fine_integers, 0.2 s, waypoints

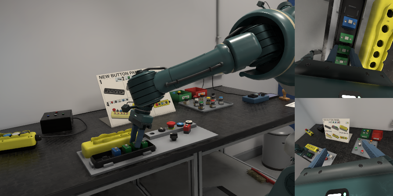R 428 -274 435, 82 35 -44, 39 -92 -1, 110. L 470 360 54, 5 32 -95, 99 -16 0, 37. Base. Camera -307 857 459, 78 -58 -24, -60 -79 -7
42789,-27359,43467,-24509,-4916,-15197,11000,46960,35976,5393,-22090,-18886,-3688,3674,0,0,0

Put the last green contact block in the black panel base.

42798,-27350,43457,-24510,-4916,-15196,11000,46975,35991,3694,-22080,-18891,-3711,2574,15,-4,-3
